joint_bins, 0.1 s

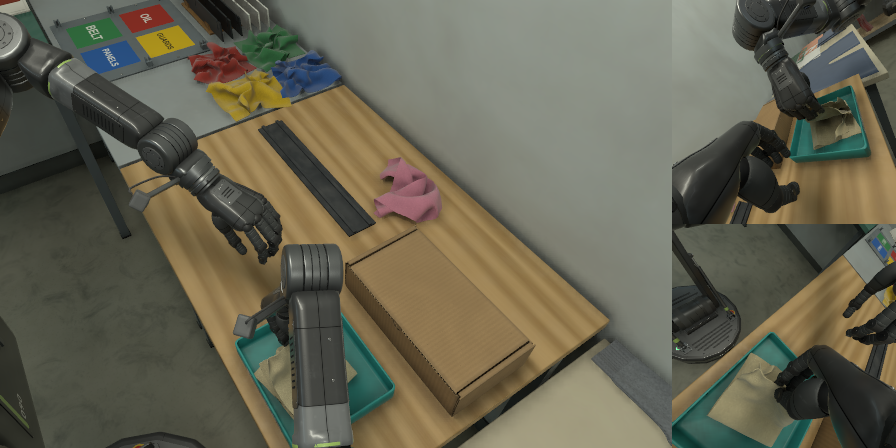R joints 76 30 -60 99 87 -98 -35, 442 -100 95, 6 -33 -94, -16 93 -33, 0, tips 17 46 122, 23 56 126, 4 51 124, -13 48 122, -27 49 109. L joints 124 46 -125 116 107 -20 -4, 458 69 139, 12 -22 -97, -45 86 -25, 34, tips 15 -22 124, 21 -71 126, 4 -72 125, -13 -72 122, -27 -73 109. Torso joints 258. Base. Camera 282 -465 841, 36 55 -76, 84 -54 0

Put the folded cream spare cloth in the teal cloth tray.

129 125 125 126 125 126 131 0 128 128 128 128 128 128 128 128 128 128 128 128 128 128 128 128 128 128 128 128 128 128 92 128 128 128 128 128 128 128 128 128 128 128 128 128 128 128 128 128 128 128
